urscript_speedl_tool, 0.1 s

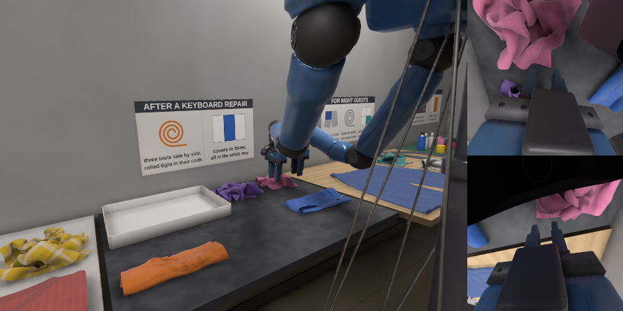R 292 323 1146, -4 100 6, -51 -7 86, 26. L 176 324 1090, -5 100 7, 56 8 -82, 31. Base. Camera 388, -1 20 98, 100 4 0

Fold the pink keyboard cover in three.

speedl(in_tool([-0.008, 0.036, 0.072, 0.19, 0.00, 0.00]), a=5) # right
rq_move(200) # right
speedl(in_tool([0.021, -0.032, 0.073, -0.18, -0.05, -0.23]), a=5) # left
rq_move(171) # left
set_base([0.000, 0.000, 0.00])
